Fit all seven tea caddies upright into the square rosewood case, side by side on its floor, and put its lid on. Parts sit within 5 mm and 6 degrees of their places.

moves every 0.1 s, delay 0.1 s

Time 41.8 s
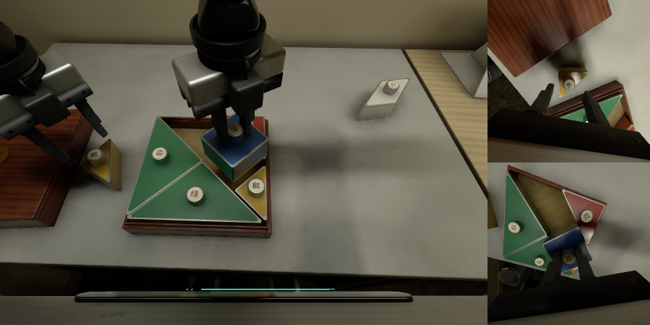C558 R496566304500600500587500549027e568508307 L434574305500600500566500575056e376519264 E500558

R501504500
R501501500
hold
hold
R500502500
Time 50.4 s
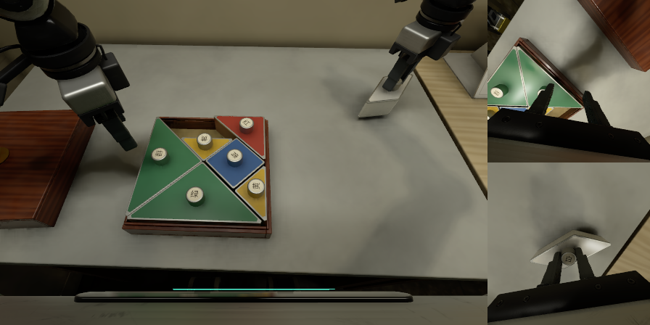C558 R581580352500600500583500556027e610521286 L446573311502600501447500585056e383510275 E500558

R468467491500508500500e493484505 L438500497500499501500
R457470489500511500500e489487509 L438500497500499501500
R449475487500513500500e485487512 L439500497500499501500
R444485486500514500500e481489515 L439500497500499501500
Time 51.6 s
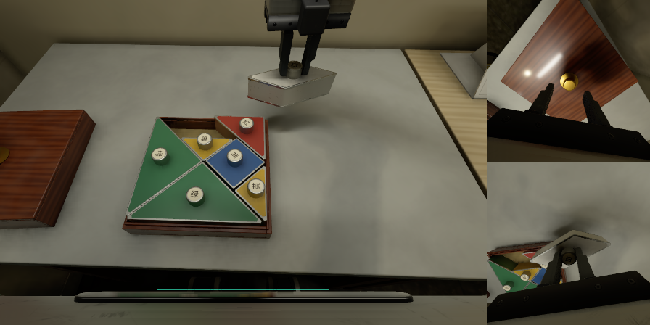C558 R518562336500600500600500503027e582508303 L386573307500600500444500583056e370526237 E500558

R444500485500515500500e454496510
R445499486500515500500e453496506
R447499486500514501500e454496503
R453502488500512501500
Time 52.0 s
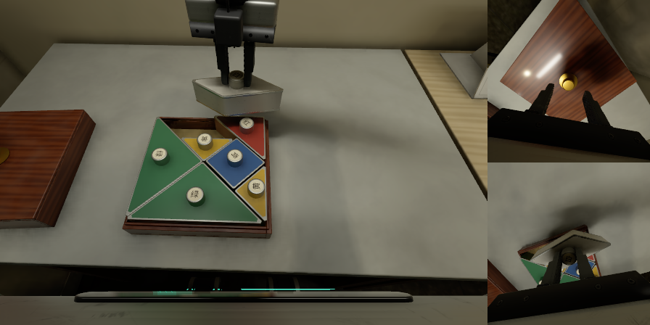C558 R494562330501600500598499481027e562506307 L386573307500600500444500583056e370526237 E500558

R463506491500509501500
R476510494500506500500
R486512496500504500500
R494511498
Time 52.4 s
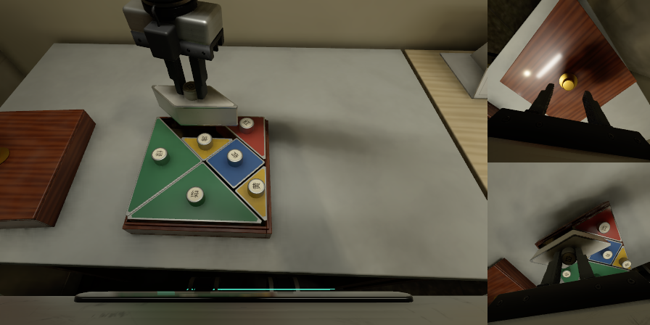C558 R477565325500600500594500467027e547507307 L386573307500600500444500583056e370526237 E500558

R498509500
hold
hold
hold
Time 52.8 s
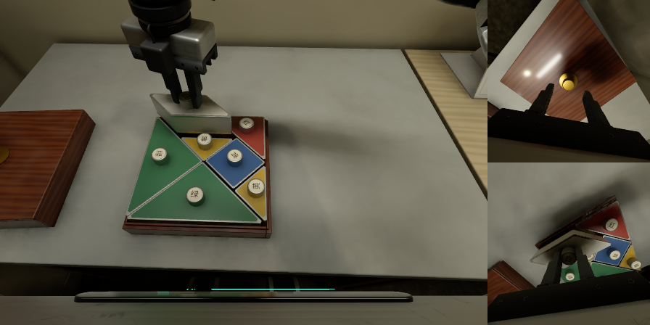C558 R476569325500600500594500466027e545510307 L386573307500600500444500583056e370526237 E500558

R502500500501500500500
R503501500
R502502500501500500500
R501503500
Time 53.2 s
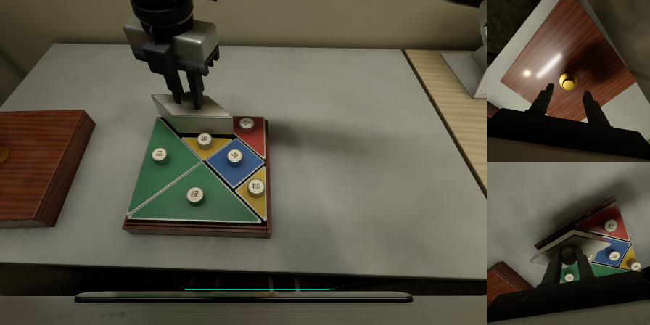C558 R476569325500600501594500466027e546509308 L386573307500600500444500583056e370526237 E500558

R500506500
R500507500
R500508500
R500509500
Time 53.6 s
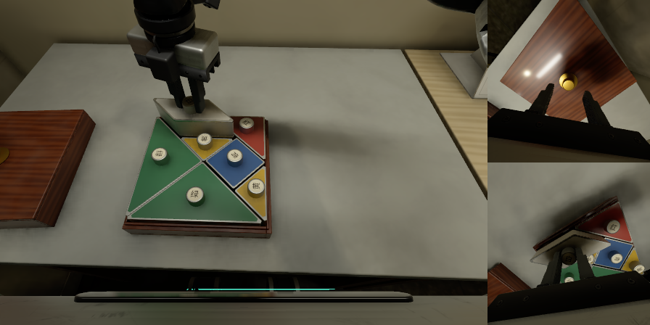C558 R476572325500600501594500466027e546511308 L386573307500600500444500583056e370526237 E500558

R500512500
R499513500
R498514501
R498513501e496503500
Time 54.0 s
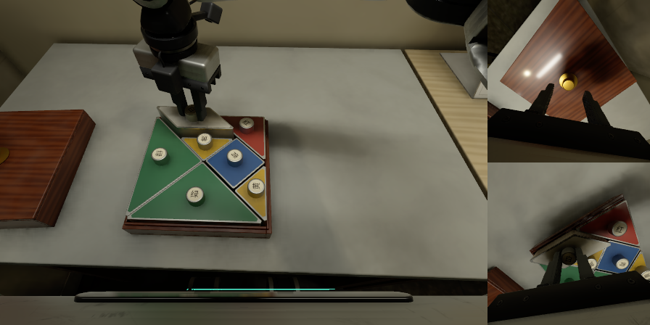C558 R476577325500600501594500466027e546513308 L386573307500600500444500583056e370526237 E500558

R500511501
R500507501
R500505500
R500503500
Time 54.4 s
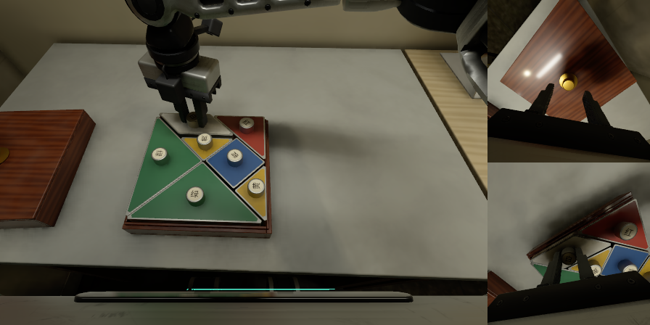C558 R476582325500600501594500466027e545515308 L386573307500600500444500583056e370526237 E500558

hold
hold
hold
R500501500500500500515 L500508500
L501515500499500500500
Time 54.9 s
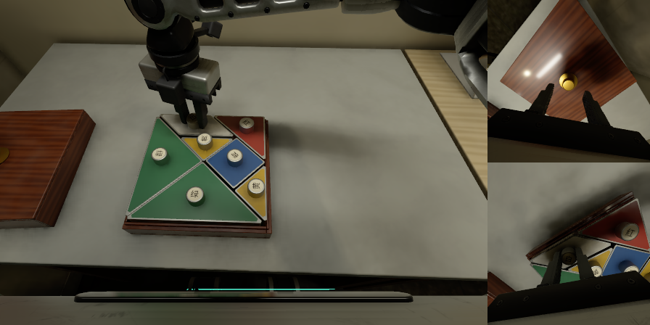C558 R476583325500600501594500466027e545516309 L386573307500600500444500583056e370526237 E500558

L501520499
R500499500 L500521499
R500494500 L500518499
R500487500 L500513500500500500484
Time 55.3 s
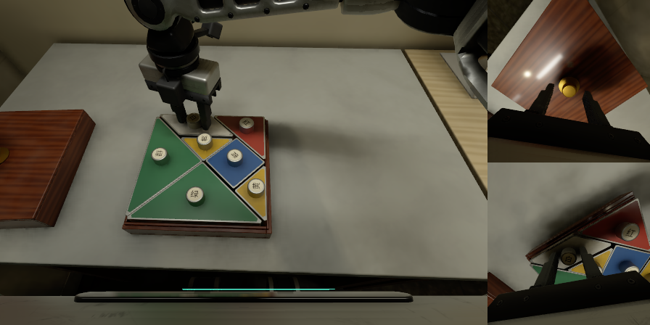C558 R476583325500600501594500466042e545516308 L386581307500600499444500583056e370526237 E500558

R501479500 L500507500
R504474500 L500503500500500500460
R512472500 L500500500500500500460
R523474500500500500514 L500500500
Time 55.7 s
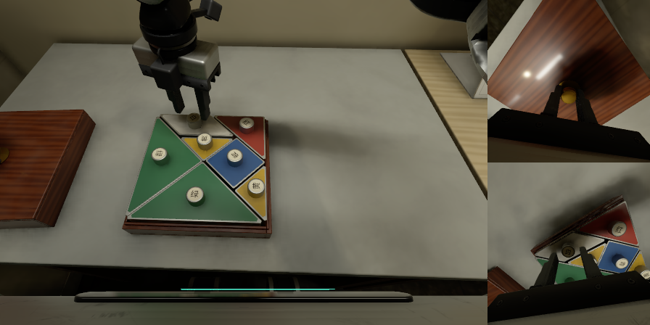C558 R477575325500600501594500466042e546512308 L386585307500600500444500583027e370526237 E500558

R536481500
R547490500e545490497 L500499500
R555496500e552492493 L500494500
R559499500 L501487500
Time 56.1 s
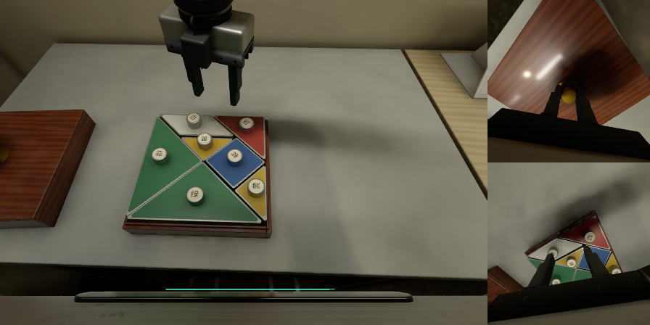C558 R488567326500600501594501466056e561507307 L386585307500600500444500583027e370526237 E500558

R561500500 L505477500
R561500500 L511469500
R561500500 L521464500501501501500
R561501500e547504474 L533464500
